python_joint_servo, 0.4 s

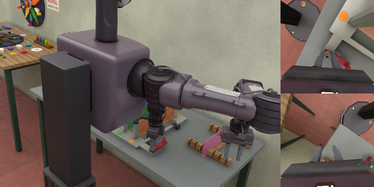R joints 101 78 -114 115 -77 -3 90, 385 -361 183, 0 0 -100, -59 80 0, 36. L joints 72 14 -107 95 -70 -20 107, 358 9 45, 0 0 -100, 90 44 0, 26. Torso joints 783. Base. Camera -574 -731 891, 67 60 -44, 69 -72 6
right.servo_j([1.766, 1.367, -1.985, 2.015, -1.349, -0.061, 1.567])
right.gripper.move(0.036)
left.servo_j([1.254, 0.247, -1.876, 1.663, -1.215, -0.342, 1.860])
left.gripper.move(0.026)
torso.move(0.783)
base.move(0.000, 0.000, 0.000)

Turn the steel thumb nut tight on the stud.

right.servo_j([1.768, 1.368, -1.984, 2.016, -1.352, -0.059, 1.568])
left.servo_j([1.370, 0.200, -2.013, 1.688, -1.114, -0.253, 1.082])
left.gripper.move(0.000)
torso.move(0.782)
